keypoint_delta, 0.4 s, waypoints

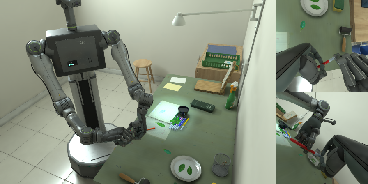R -81 847 820, 72 69 -11, 70 -70 15, 0, tips 20 43 128, 22 64 130, 8 52 84, -12 48 75, -26 47 68. L -95 863 884, -80 52 -29, -58 -80 17, 0, tips 22 -45 128, 22 -65 130, 8 -53 75, -12 -51 66, -26 -50 60. Camera 1738, -3 53 85, 100 5 0

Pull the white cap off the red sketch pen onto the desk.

R500498492t501509497i501492496m500500499r500500499l501501498 L500500500497497501502504499t503476484i505522484m500500501r501501500l501500500
